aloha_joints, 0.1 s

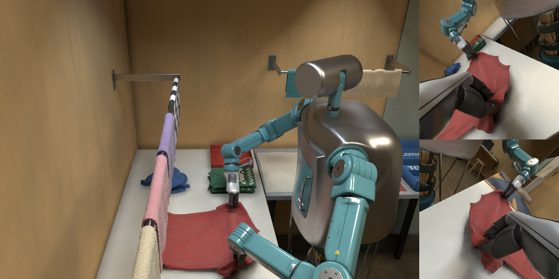R joints 33 48 -49 114 74 -64 -42, 365 -145 44, 0 0 -100, 6 100 0, 0, tips 16 40 123, 22 54 125, 4 54 124. L joints 31 53 -46 115 78 -62 -46, 363 178 45, 0 0 -100, -8 100 0, 0, tips 16 -43 122, 21 -58 124, 4 -56 124. Torso joints 312. Base. Camera 467 1136 986, 0 -89 -45, -100 0 0
[0.533, 0.927, -0.805, 1.998, 1.362, -1.083, -0.795, 0.00, 0.016, -0.043, 0.122, 0.021, -0.058, 0.124, 0.004, -0.056, 0.124, 0.572, 0.833, -0.847, 1.991, 1.288, -1.115, -0.732, 0.00, 0.016, 0.040, 0.123, 0.022, 0.054, 0.125, 0.004, 0.054, 0.124, 0.312, 0.000, 0.000, 0.000]

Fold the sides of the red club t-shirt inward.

[0.549, 0.918, -0.810, 2.017, 1.344, -1.103, -0.759, 0.00, 0.018, -0.061, 0.114, 0.020, -0.045, 0.119, 0.005, -0.052, 0.122, 0.571, 0.832, -0.848, 1.988, 1.287, -1.114, -0.734, 0.00, 0.018, 0.061, 0.114, 0.020, 0.041, 0.119, 0.004, 0.050, 0.122, 0.312, 0.000, 0.000, 0.000]
